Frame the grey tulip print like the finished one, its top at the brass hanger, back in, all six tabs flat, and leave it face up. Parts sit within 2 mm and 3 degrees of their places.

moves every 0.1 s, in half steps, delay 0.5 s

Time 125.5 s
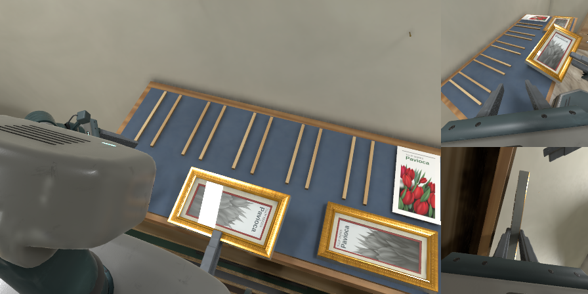C551 R495740366531475592480404481023e549722289 L437720417570567523531500405060e324672348

R501514497
R501510497498500501517
hold
R501504497
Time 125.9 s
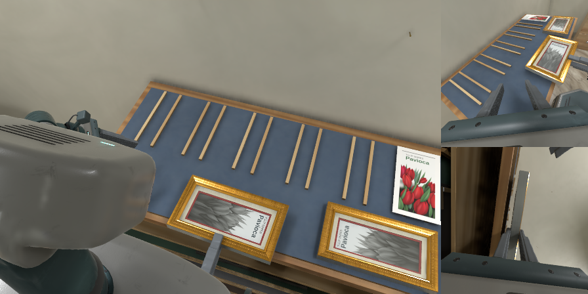C551 R495745366532496595496400497023e552723284 L437720417570567523531500405060e324672348

hold
R501500497
R498498487
R493498477
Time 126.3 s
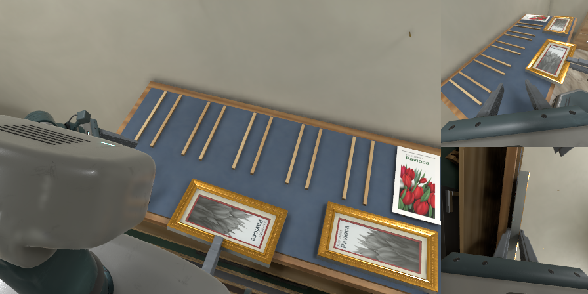C551 R494748366532500595500400500034e551723283 L437720417570567523531500405060e324672348

R490496465
R490494461501500502500
R491480464497500508500
R495468471494500514500
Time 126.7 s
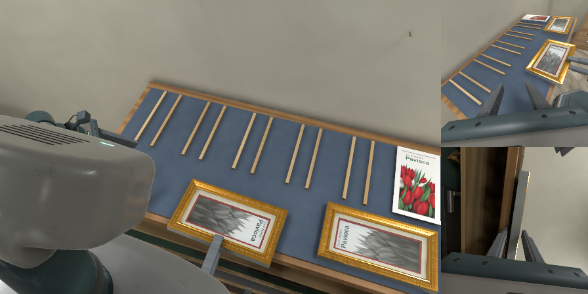C551 R494749366532501595500400501040e551723283 L437720417570567523531500405060e324672348

R499460485492500520500
R505462497490500520500e520494504
R509472509
R510482520495500509500
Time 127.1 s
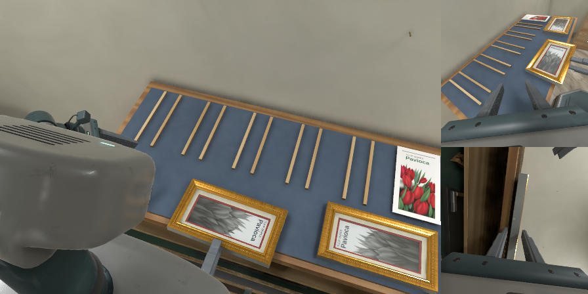C551 R493749362532501595500400501040e551724280 L437720417570567523531500405060e324672348

R511492528
R512496534
R517496545501500502500
R520496555
